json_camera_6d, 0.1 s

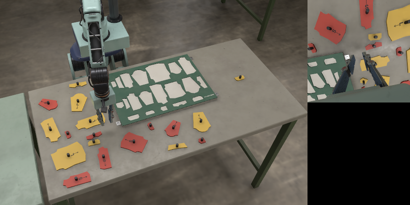R -219 79 1464, -2 66 75, -90 31 -30, 30. Base. Camera 1222, 2 -66 -76
{"arm": {"position": [-0.219, 0.079, 1.464], "rotation": [0.431, 0.682, -0.591, -0.902, 0.311, -0.300], "gripper": 0.030}, "base": [0.000, 0.000, 0.000]}

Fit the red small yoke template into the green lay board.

{"arm": {"position": [-0.232, 0.086, 1.459], "rotation": [0.431, 0.682, -0.591, -0.902, 0.311, -0.299], "gripper": 0.030}, "base": [0.000, 0.000, 0.000]}
